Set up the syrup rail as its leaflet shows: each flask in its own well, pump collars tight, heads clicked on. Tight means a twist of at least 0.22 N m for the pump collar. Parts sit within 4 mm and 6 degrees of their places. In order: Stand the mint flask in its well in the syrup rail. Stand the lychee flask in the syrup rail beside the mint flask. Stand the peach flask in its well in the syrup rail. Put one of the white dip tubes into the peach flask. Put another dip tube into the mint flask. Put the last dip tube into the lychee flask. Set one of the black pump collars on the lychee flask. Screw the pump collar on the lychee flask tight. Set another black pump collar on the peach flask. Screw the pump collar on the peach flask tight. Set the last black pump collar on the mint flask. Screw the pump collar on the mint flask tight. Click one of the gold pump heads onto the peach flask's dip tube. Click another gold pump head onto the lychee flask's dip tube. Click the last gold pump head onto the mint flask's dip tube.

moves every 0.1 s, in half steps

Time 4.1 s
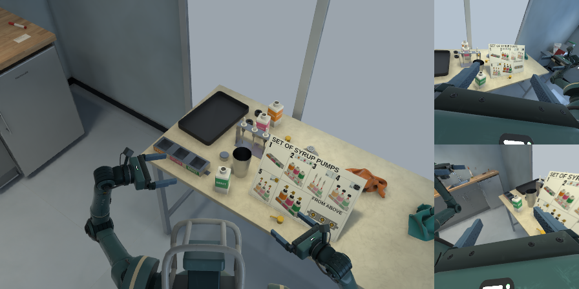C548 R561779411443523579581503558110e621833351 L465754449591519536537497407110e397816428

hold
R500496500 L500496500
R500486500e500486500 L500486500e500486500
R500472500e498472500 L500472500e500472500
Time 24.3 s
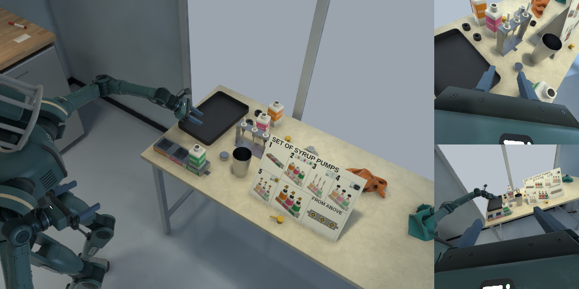C548 R404747417565523572573503432110e357801346 L489808565578563499497501400048e375780591

B495520483
B495522482
B494524481
B493525480
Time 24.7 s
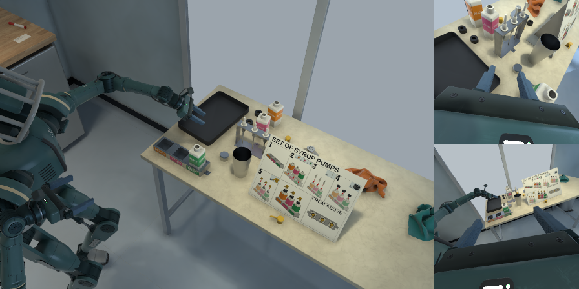C548 R399747422569523569570503428110e348801354 L491808565577563495492501400048e380780598

B493526479
B493528478
B493529476
B493530475
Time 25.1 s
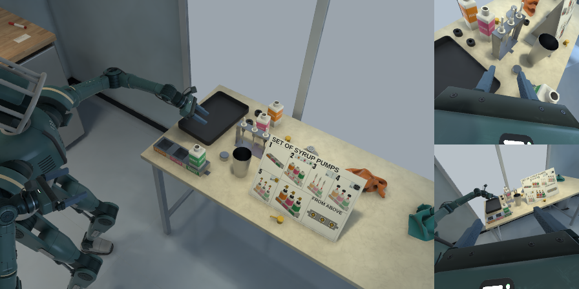C548 R393747429574523564565503424110e338801364 L495808566577563489485501401048e385780606

B493532475
B492533474
B492534473
B492534472
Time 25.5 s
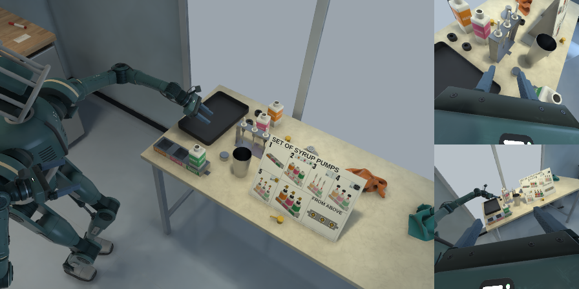C548 R387747438578523558559503419110e327801377 L499808566576563483478501403048e393780614

B491535471
B491536470
B491538470
B491539470
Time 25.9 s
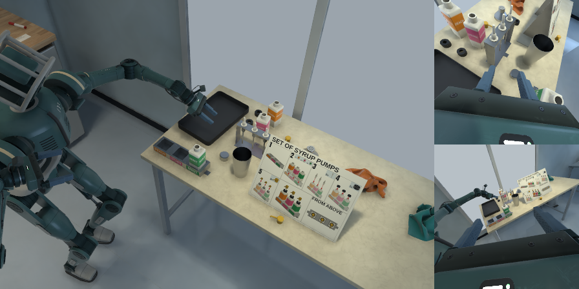C548 R381747447583523552552503415110e315801393 L503808565574563478470501405048e402780623

B491539469
B491539468
B490540467
B490541467
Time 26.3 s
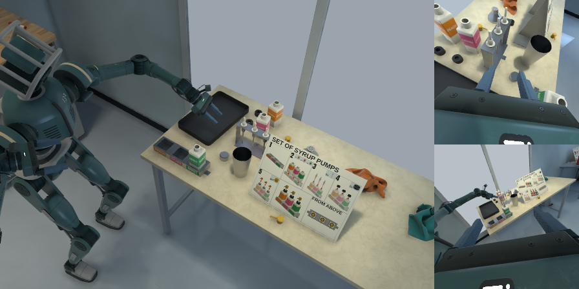C548 R375747460588523542543503410110e305801411 L508808565572563470460501408048e413780632

B490541467
B491541467
B490541466
B490542466
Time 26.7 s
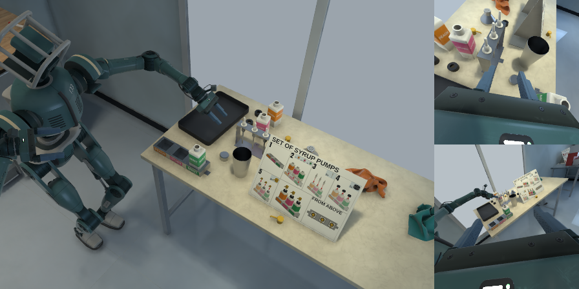C548 R370747472591523533534503406110e295801431 L513808564568563463451501413048e425780640

B490542466
B490542466
B490542466
B490542467
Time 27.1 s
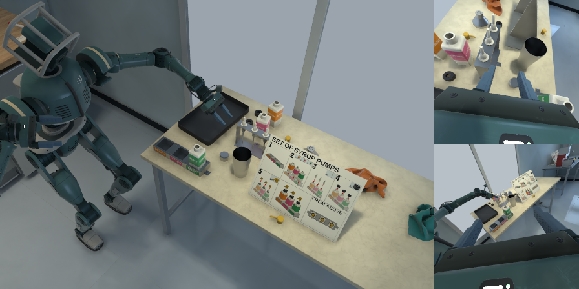C548 R366747486594523524524503403110e288801452 L518808562564563456442501418048e439780647

B491542467
B491541466
B490541466
B490541467
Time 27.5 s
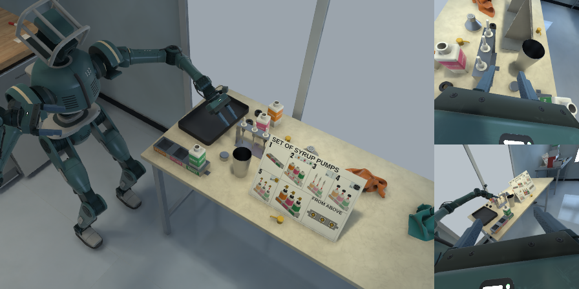C548 R364747499596523514514503401110e283801474 L523808560559563450435501424048e452780652

B490540468
B491539468
B491539468
B491539469
